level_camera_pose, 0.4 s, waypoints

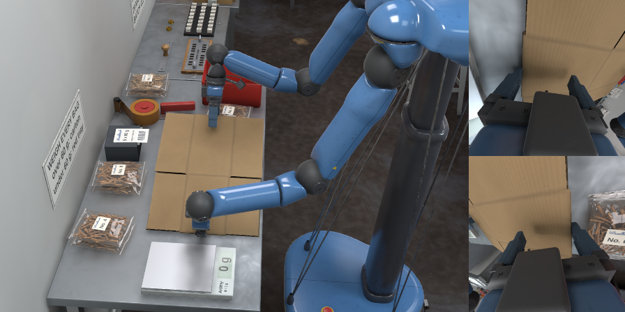R -45 1189 1613, -4 95 -31, 5 31 95, 94. L -66 1268 1220, 1 81 59, 4 -59 81, 94. Base. Camera 2112, 1 64 77, 100 -2 0
R489797653496595469505531595094 L483817555501581559504441581094 B500500500

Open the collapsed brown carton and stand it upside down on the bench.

R489797651495594466505534594094 L484817557501578563504437577094
